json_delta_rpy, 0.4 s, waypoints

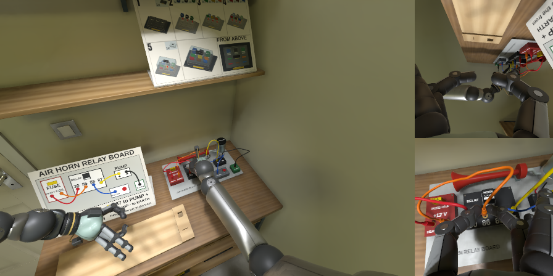R 741 -57 109, 75 9 -66, 13 -99 1, 5, tips 0 -12 144, 23 87 141, 0 11 147, -23 77 146. L 449 217 187, 20 -72 -67, 97 26 1, 21, tips 0 20 129, 23 -103 129, 0 -19 130, -23 -103 129. Base. Camera 138 -13 792, 75 -14 -64, -18 -98 0

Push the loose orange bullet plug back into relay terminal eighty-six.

{"right": {"position": {"x": 3.9, "y": 2.8, "z": -19.0}, "rotation": {"roll": -2.7, "pitch": 0.5, "yaw": 0.0}, "grip": 0.00, "thumb": {"thumb_x": 0.0, "thumb_y": 8.4, "thumb_z": -3.3}, "index": {"index_x": 0.0, "index_y": 0.5, "index_z": -0.3}, "middle": {"middle_x": 0.0, "middle_y": -15.4, "middle_z": -7.2}, "ring": {"ring_x": 0.0, "ring_y": -0.4, "ring_z": 0.3}}, "left": {"position": {"x": 0.3, "y": 0.1, "z": -0.1}, "thumb": {"thumb_x": 0.0, "thumb_y": -0.1, "thumb_z": 0.0}, "index": {"index_x": 0.0, "index_y": 0.0, "index_z": 0.1}, "middle": {"middle_x": 0.0, "middle_y": 0.0, "middle_z": 0.5}, "ring": {"ring_x": 0.0, "ring_y": 0.1, "ring_z": 0.1}}, "base": {"forward": 0.0, "left": 0.1, "turn_left": 0.0}}
